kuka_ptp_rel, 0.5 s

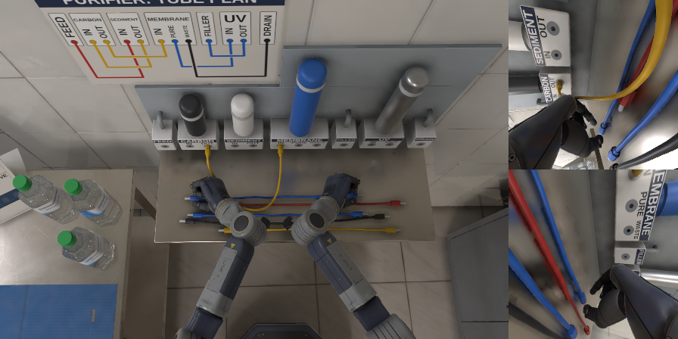R joints -12 30 -25 61 -47 -76 25, 586 -159 29, 5 -73 -68, 100 3 4, 11, tips 15 29 124, 15 65 125, 6 43 74, -10 40 66, -21 39 60. L joints 13 25 -40 70 -42 -71 20, 577 263 27, 2 73 -68, -100 -2 -5, 10, tips 15 -29 124, 15 -64 126, 7 -43 74, -10 -40 66, -21 -39 59. Torso joints 698. Base. Camera 253 106 1212, 32 0 -95, 0 -100 0

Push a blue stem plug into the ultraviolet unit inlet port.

R: PTP_REL {A1 -0.36, A2 0.35, A3 -0.14, A4 -3.22, A5 -0.42, A6 1.65, A7 2.43}
R: GRIP(10.8)
L: PTP_REL {A1 -0.43, A2 0.05, A3 -0.08, A4 -2.36, A5 -0.59, A6 1.32, A7 1.96}
L: GRIP(9.7)
L: SET_index({index_x 0.6, index_y -0.1, index_z -0.9})
